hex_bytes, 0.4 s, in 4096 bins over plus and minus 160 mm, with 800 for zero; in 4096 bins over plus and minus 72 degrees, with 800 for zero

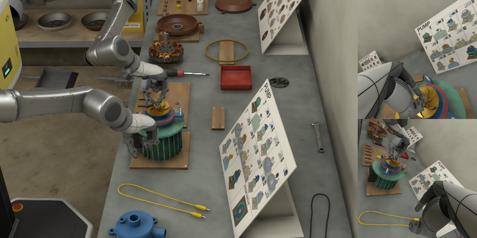R -145 1020 1253, 0 100 0, 76 0 65, 13, tips 15 30 134, 16 71 135, 7 47 81, -11 43 72. L -113 1046 1531, 3 100 1, -92 3 -40, 2, tips 16 -35 132, 18 -60 133, 7 -47 79, -11 -44 71. Base. Camera 1246, -2 59 81, 100 4 0

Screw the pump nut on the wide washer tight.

800800800800800800E028008008008008008008008008008008008008017FC82C8088017ADFFF8007EC80B7F77EE80E7F480080C800800803800800800
